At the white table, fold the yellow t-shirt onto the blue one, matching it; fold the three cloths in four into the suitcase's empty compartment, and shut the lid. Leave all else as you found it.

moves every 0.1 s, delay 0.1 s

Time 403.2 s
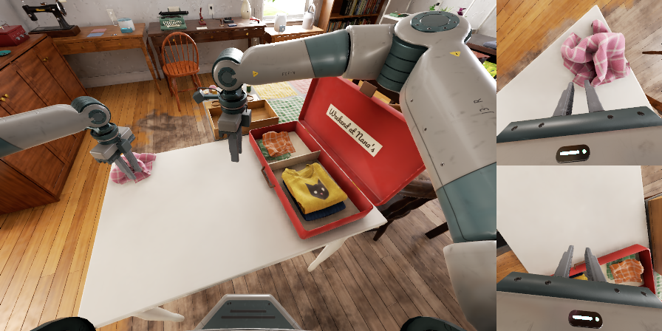C548 R492608357500600500521500598029e574526338 L395638362500600500520500598026e350557290 E500548

L500520500
L500516500
hold
L501504499
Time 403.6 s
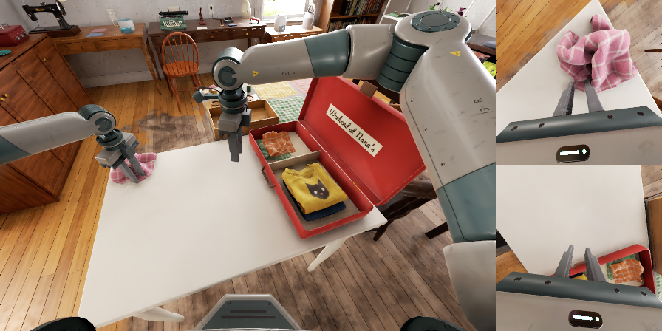C548 R492608357500600500521500598029e574526338 L394645363500600500521500598026e351560291 E500548

L501501499
hold
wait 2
L501501498500500500496
L500501497
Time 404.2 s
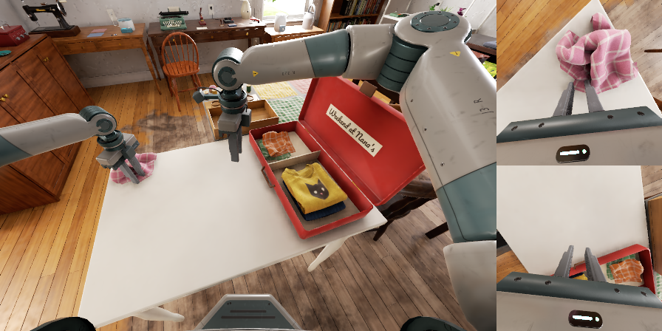C548 R492608357500600500521500598029e574527338 L394645363500600500521500598026e351560291 E500548

L500501496500500500495
hold
L500501496500500500495
L500501496
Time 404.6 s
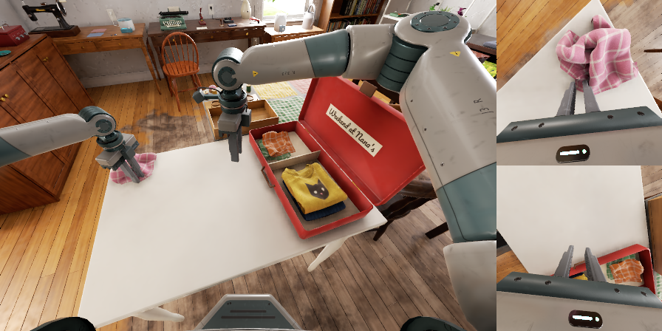C548 R492608357500600500521500598029e574527338 L394645362500600500521500598013e351560290 E500548

L500501496500500500496
L500501495
L500501495499500500497
hold
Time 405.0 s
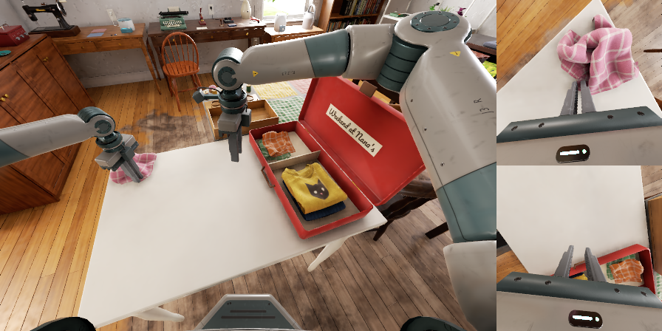C548 R492608357500600500521500598029e574526338 L394645362500600501521499598003e350560290 E500548

L500501496499500500504
hold
hold
hold
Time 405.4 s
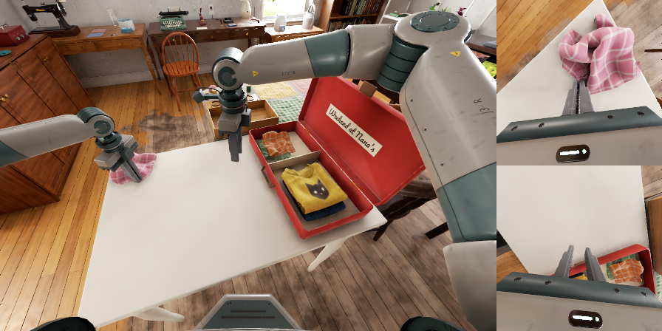C548 R492608357500600500521500598029e574527338 L394645361500600500521500598004e350560290 E500548

L500501498500500500495
hold
hold
hold
hold
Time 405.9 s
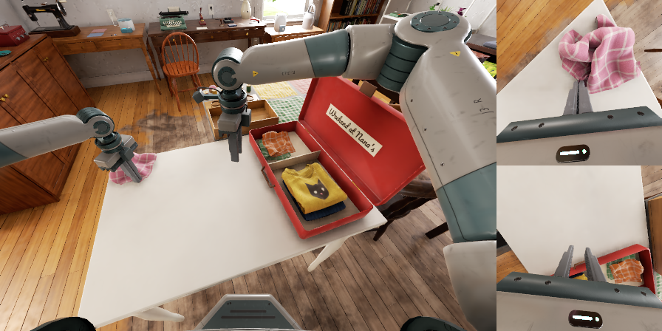C548 R492608357500600500521500598029e574527338 L394645361501600500521499598001e350560289 E500548

hold
L502497498
L503493497500500501500
L505485495501500501500
L506478494502500501500
L508471492503500501500
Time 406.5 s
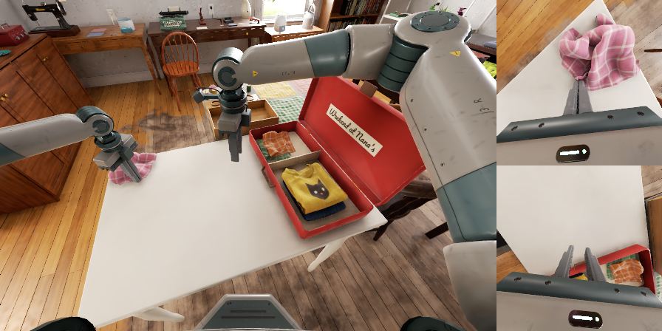C548 R492608357500600500521500598029e574526338 L395643360500600501521499598001e350560289 E500548

L510468491503499501500
L512466490504500500500
L513466489504500500500e494487491
L514465489505500499500e495486492
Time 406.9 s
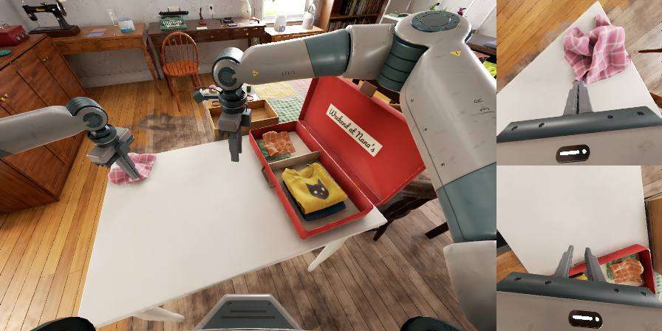C548 R492608357500600500521500598029e574526338 L398632357499600505521495598001e348556286 E500548

L515465488506500499500
L515466488506500499500
L516467487506500499500
L517467487506500499500
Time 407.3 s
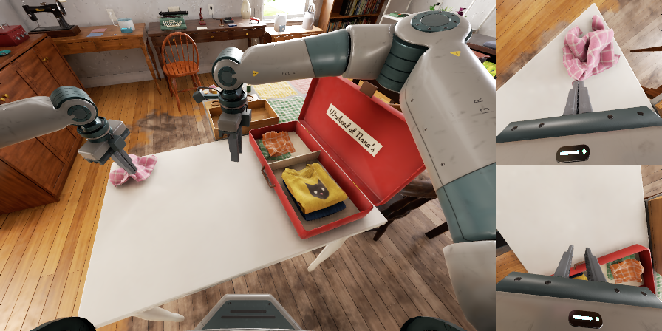C548 R492608357500600500521500598029e574526338 L402623354500599511521489597001e346553283 E500548

L517468487506500499500
L518468488507500499500
L518468488507500499500
L518468488508500499500
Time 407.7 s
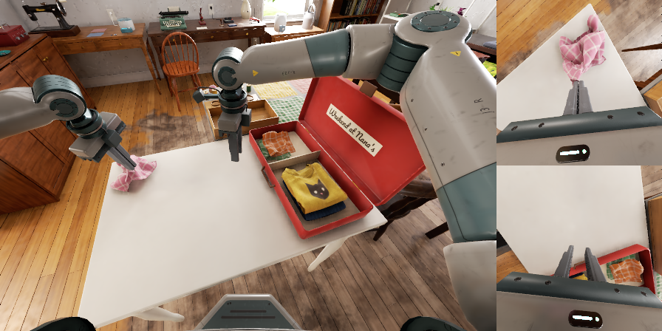C548 R492608357500600500521500598029e574526338 L407613351501598518521482596001e345550280 E500548

L519468487508500498500
L520468487508500498500
L520468487509500498500
L521469488509500499500
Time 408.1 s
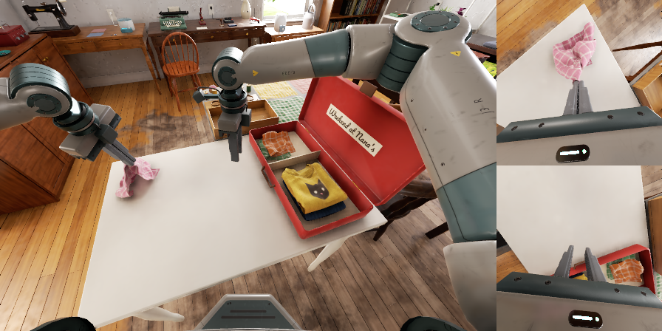C548 R492608357500600500521500598029e574526338 L414602346503596528520472594001e344547278 E500548

L521470488509500499500
L520471489508501499500
L518475489507501499500e501490501
L515479491506500499500e501489501
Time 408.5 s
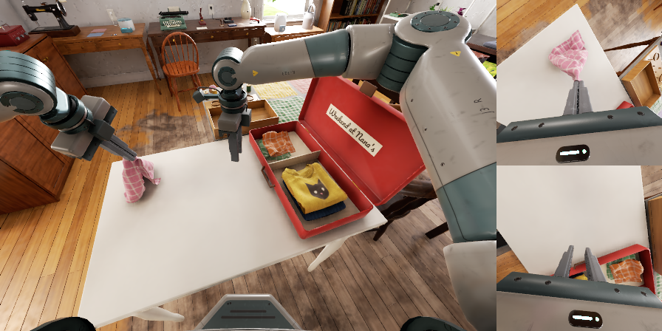C548 R492608357500600500521500598029e574526338 L419594344504593536520464591001e344545278 E500548

L512484493504500499500e501493502
Le501496502
hold
hold
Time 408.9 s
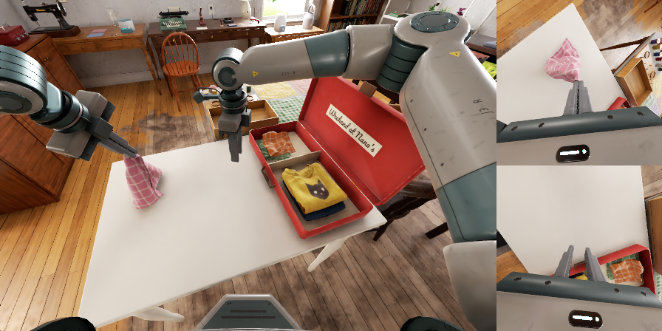C548 R492608357500600500521500598029e574527338 L422590342505591540520460589001e344543278 E500548

hold
hold
hold
L501498499501500500500
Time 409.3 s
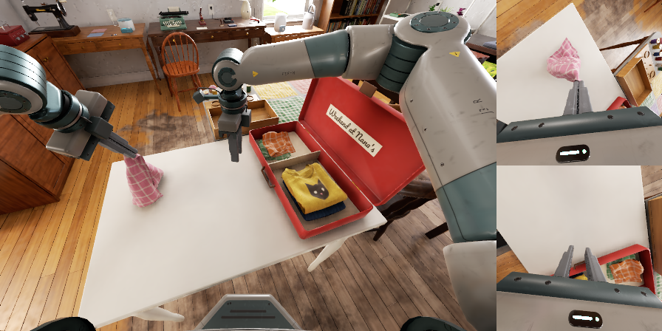C548 R492608357500600500521500598029e574527338 L422589342505591540520460589001e344542278 E500548

hold
hold
hold
hold
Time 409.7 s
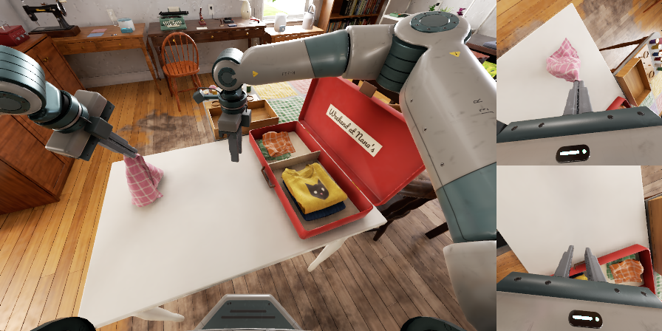C548 R492608357500600500521500598029e574527338 L422589342505591541520459589001e344542278 E500548

hold
hold
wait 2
R497499497500501502500 L501496499501502501500
R494499494501502504500 L501493499501503502500
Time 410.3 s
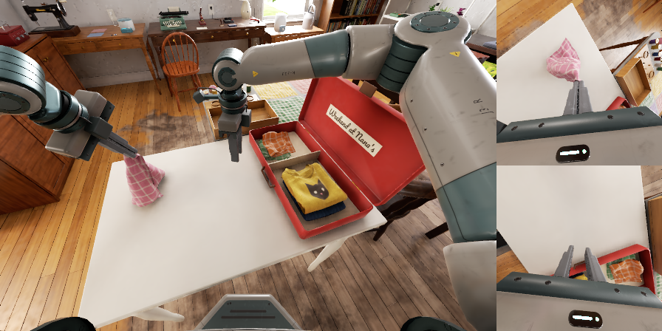C548 R492608357500600500521500598029e574527338 L422589342505591541520459589001e344542278 E500548

R488498490502503507500 L500489499503506503500
R484498487503505509500e505499499 L500485498504509505500
R479497484503506511500 L499481498505512506500
R476497483504508513500 L499479498505513507500
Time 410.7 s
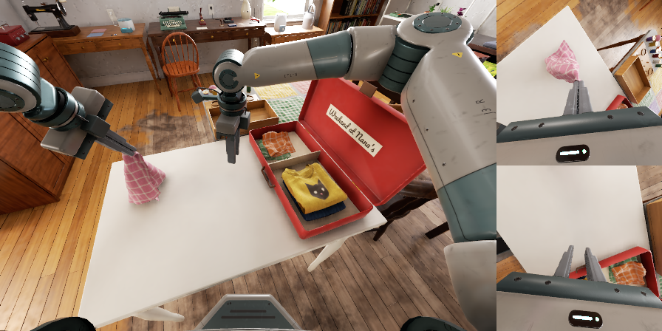C548 R489608355495600502524500597029e575527338 L422587342505590543526458587001e344542277 E500548

R474497482504508514500 L499478498506514508500
R474497482505508515500 L499478499506515508500
R474497482504507515500 L498479499506515508500
R475496482504506515503 L498480499506515508500
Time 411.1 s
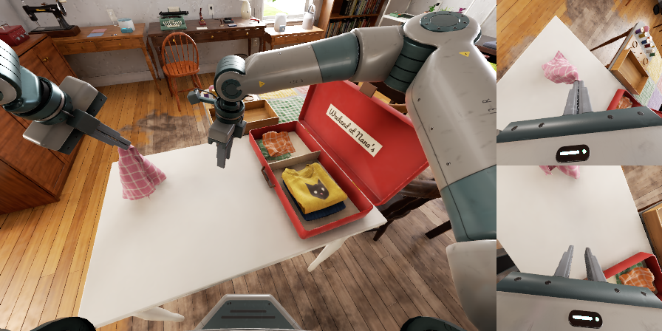C548 R480607350479597509533499594029e578527338 L421579342504588548544455578001e343540275 E500548

R476496483504504515500 L498481499505515509500
R478495483505502514500 L498481499505515510500
R479495484505500514500 L498482499504515510500
R480495484505499514500 L499483499504515510500
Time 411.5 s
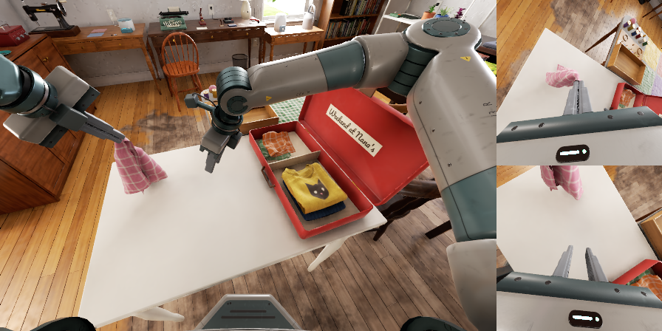C548 R472606345465593514538500593032e580529338 L420574342504585552560456567001e343538274 E500548

R480495484505499514500 L498483500504515510500
R480495485505499514503 L498484500504515510500
R479495485505499513500e502517503 L498485500504515510500
R478496486505499513500e499518503 L498487499504514510500
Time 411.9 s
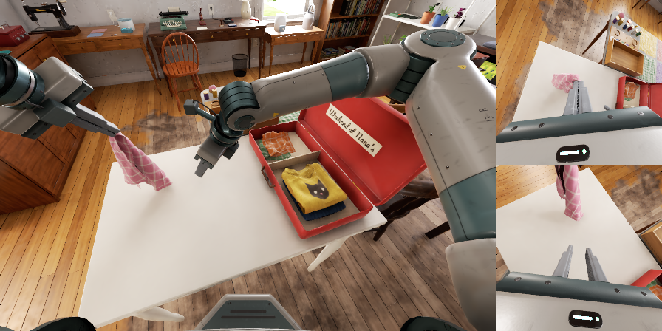C548 R466605341453586519537500593035e581533338 L419569342504584555573460555001e343537273 E500548

R477497488505500513500e498522504 L499488499504514510500
R475498488505499513500e494528504 L499489499504515510500
R473499489505499513500e491529504 L499490499504515511500
R472500490505499513500 L499491499503515511500
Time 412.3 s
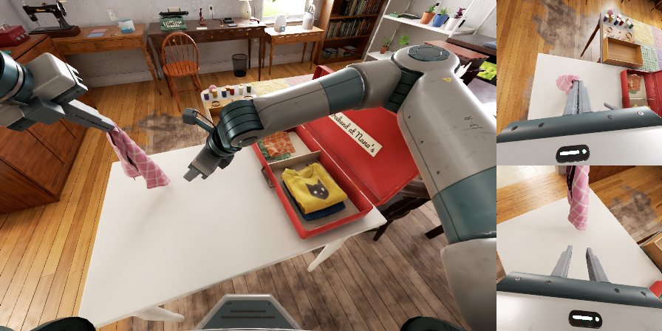C548 R459604337442578523536500593035e580539339 L419566342504582557585467541001e342537272 E500548

R470500491505499513500 L499492499503515511500e499498496
R469500491505499512500 L499493500503514510500
R470500491504499511500 L499494499503513510500
R472501492504499510500 L499495499502512509500
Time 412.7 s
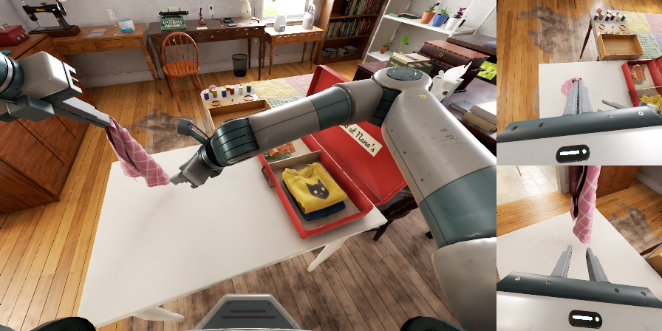C548 R449604334432568526535500594035e576549341 L418563342504580559594476526001e342536270 E500548

R478501494503500509500 L500496499502510507500
R483500496503500507500 L501497499501508505500
R490500497 L501498499501505503500
hold
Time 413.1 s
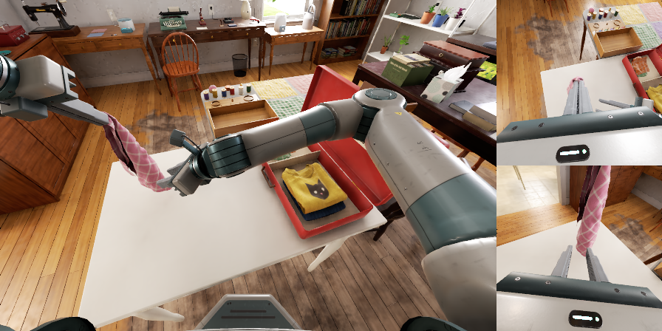C548 R441605332425560528535500594035e571561341 L417562342504579561598484513001e341536269 E500548

hold
hold
hold
hold
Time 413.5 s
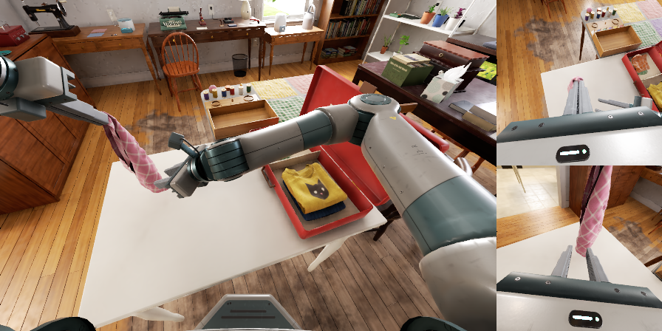C548 R440605332424559528535500594035e571562341 L417562342505579561598485512001e341536269 E500548

hold
hold
hold
hold
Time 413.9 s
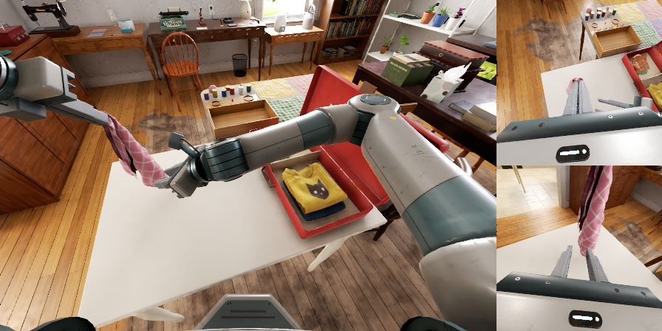C548 R440605332424559528535500594035e571562341 L417562342505579561598485512001e341536269 E500548

hold
hold
hold
hold
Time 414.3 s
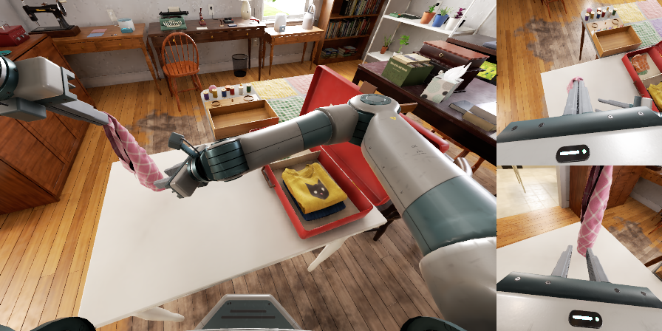C548 R440605332424559528535500594035e571562341 L417562342505579561598485512001e341536269 E500548

hold
hold
hold
hold
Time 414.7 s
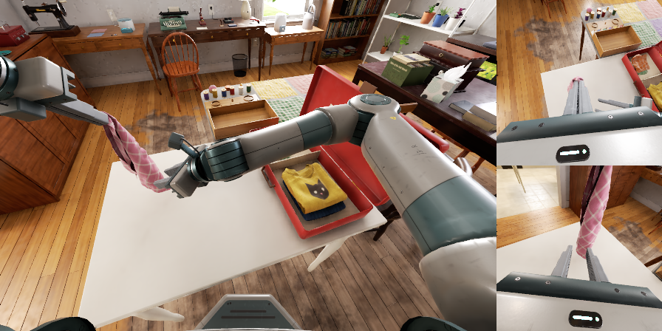C548 R440605332424559528535500594035e571562341 L417562342505579561598485512001e341536269 E500548

hold
hold
hold
hold
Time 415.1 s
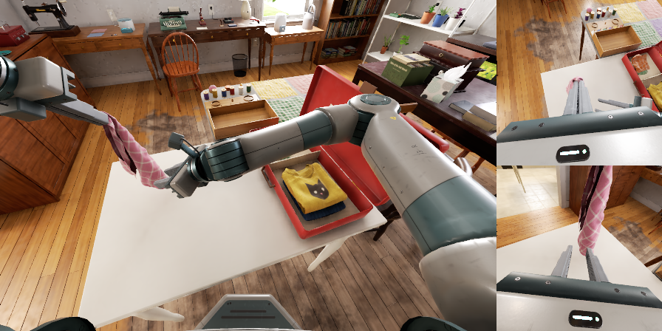C548 R440605332424559528535500594035e571562341 L417562342505579561598485512001e341536269 E500548

hold
hold
hold
hold
